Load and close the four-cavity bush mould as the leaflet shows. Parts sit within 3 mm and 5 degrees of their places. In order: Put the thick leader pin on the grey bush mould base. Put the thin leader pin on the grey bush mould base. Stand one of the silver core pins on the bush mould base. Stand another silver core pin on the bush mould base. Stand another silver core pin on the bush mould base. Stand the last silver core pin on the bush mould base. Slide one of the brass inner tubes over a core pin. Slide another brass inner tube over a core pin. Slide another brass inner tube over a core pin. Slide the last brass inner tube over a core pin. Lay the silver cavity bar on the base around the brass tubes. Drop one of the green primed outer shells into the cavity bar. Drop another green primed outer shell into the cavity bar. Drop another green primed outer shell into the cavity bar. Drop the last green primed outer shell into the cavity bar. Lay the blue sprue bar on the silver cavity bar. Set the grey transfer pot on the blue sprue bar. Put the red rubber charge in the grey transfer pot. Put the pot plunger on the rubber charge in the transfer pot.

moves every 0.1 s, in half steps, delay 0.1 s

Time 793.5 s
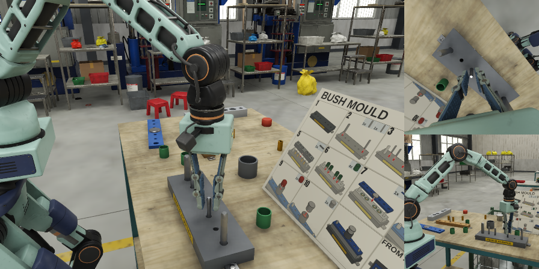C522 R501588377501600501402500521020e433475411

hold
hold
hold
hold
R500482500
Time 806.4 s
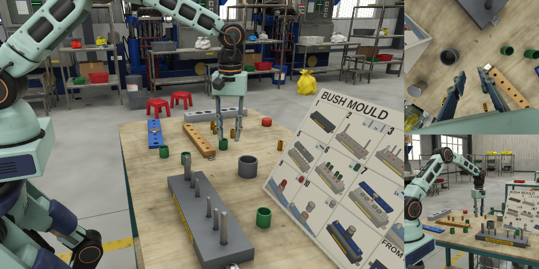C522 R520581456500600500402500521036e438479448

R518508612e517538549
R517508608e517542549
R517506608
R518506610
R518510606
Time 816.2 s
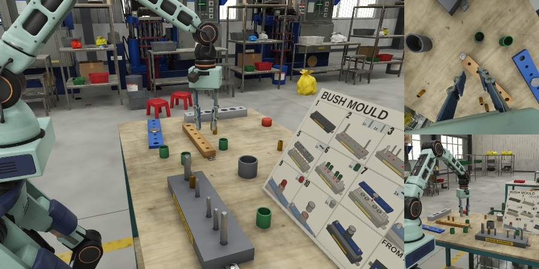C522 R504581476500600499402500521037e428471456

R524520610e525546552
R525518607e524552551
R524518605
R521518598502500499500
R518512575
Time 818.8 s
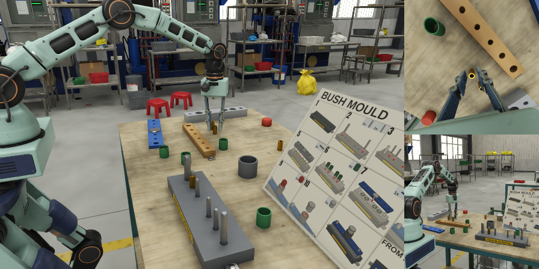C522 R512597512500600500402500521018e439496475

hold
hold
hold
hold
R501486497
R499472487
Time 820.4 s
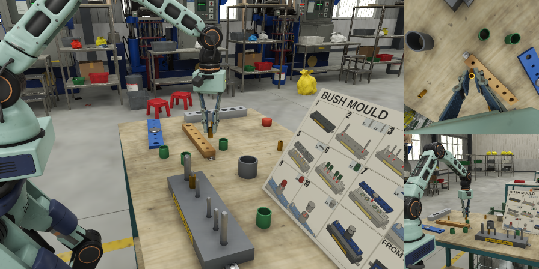C522 R505581464501600500402500521015e428470450

R486476393
R487476395
R486476393
R485474391
R484476393
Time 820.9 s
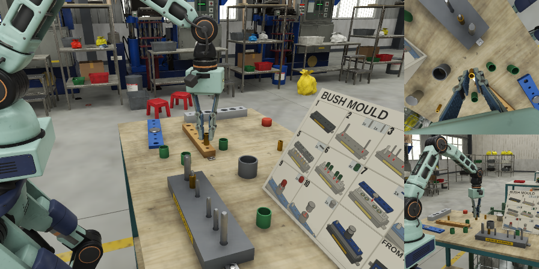C522 R501575435500600501402500521015e423463438

R486476393
R486478393
R486478393
R487488396
R489502404
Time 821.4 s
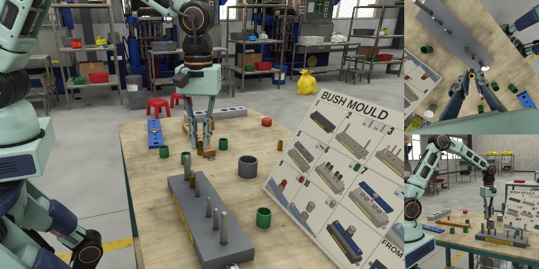C522 R497569406500600501402500521015e420461427

R490518428
R495528459
R497524484
R500514496
R500506500
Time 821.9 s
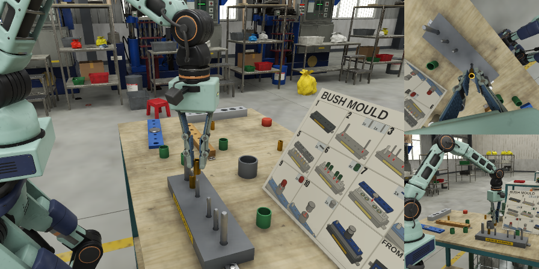C522 R495574395500600500402500521015e422463423

hold
R500500500
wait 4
R500510500
R500522500497500499500
R500528500
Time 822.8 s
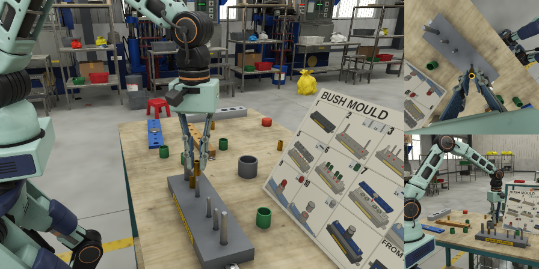C522 R495576395500600500402500521015e423464423

R500526500
R500534500
R500544500
R500542500e520516502
R500534500
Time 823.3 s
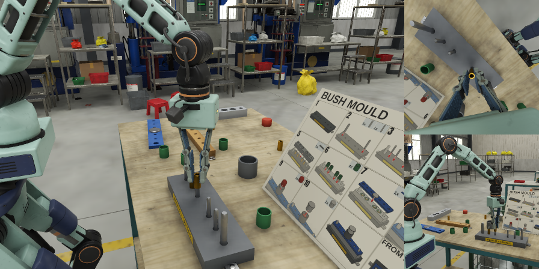C522 R495585395500600499402500521015e427467423

R498522501
R500510500
R500504500
hold
hold
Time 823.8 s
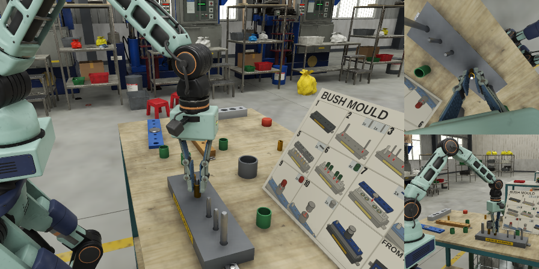C522 R495589395501600499402501521015e428468422

R500502500500500500512
hold
hold
hold
hold
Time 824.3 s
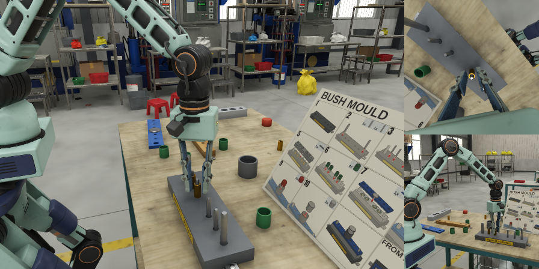C522 R495590395501600499402501521027e428468422

hold
R500482500
R501460502
R500438511
R502424525501500502510
R506432554
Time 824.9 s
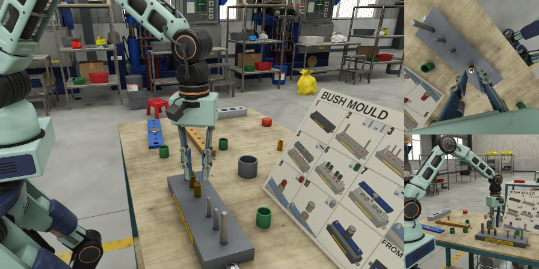C522 R495578398500600499402501521030e423464424

R509452581
R511476600
R512492606
R511506604500500500500
R512512606
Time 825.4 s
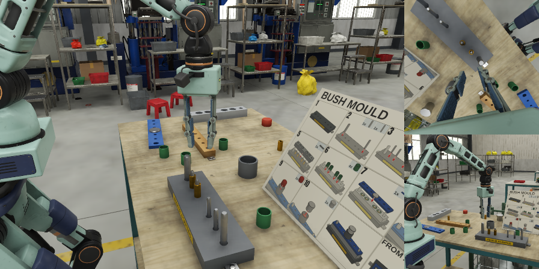C522 R498571423500600499402500521037e420462434

R512516608
R512518606
R511518604
R511516604e514516546
R512516608e515520548
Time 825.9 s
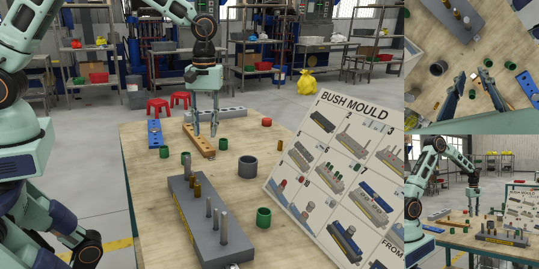C522 R502576451500600499402500521037e424465445

R512518606e516524546
R512516606e517526545
R513516604502500499500e517528545
R511516604
R511518604
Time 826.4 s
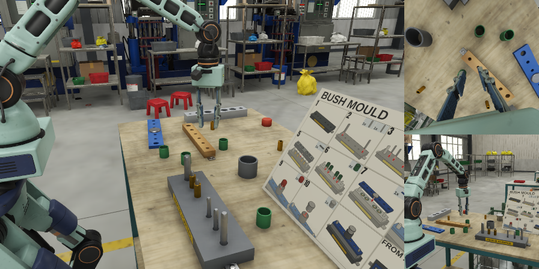C522 R505580480500600499402500521037e429473458

R512516606
R513516604
R511516604
R512518606
R511516600502500499500
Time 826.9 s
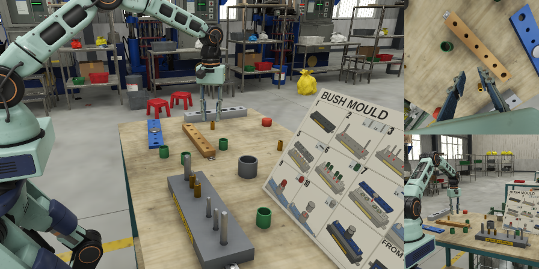C522 R508585508500600499402500521037e434486471

R511514591
R508512568
R506510548
R504504529
R502502514
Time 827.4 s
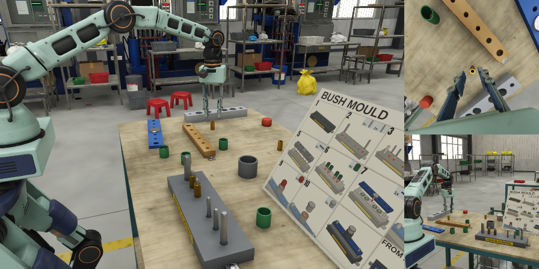C522 R510588525500600499402500521037e437499480

R502500505
hold
hold
hold
hold
R498508496
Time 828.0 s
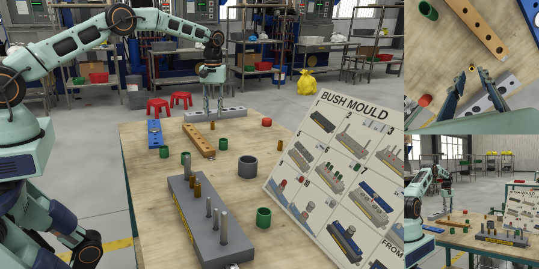C522 R511588526500600500402500521037e438500480

R497520493
R497532493503500501500
R498538496
R499534498500500500500
R500524500
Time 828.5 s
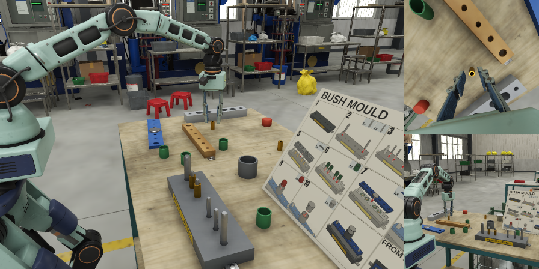C522 R510595524500600500402500521037e438501479

R500512500
R500504500
hold
R500500500500500500471
hold
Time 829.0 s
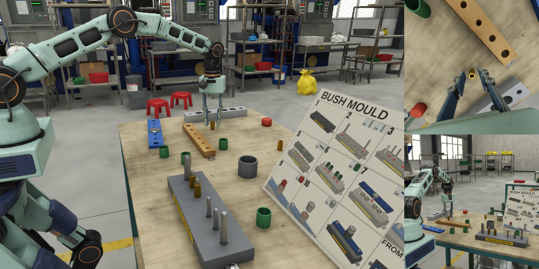C522 R510597524500600500402500521034e438501480

hold
hold
hold
hold
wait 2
R499486498
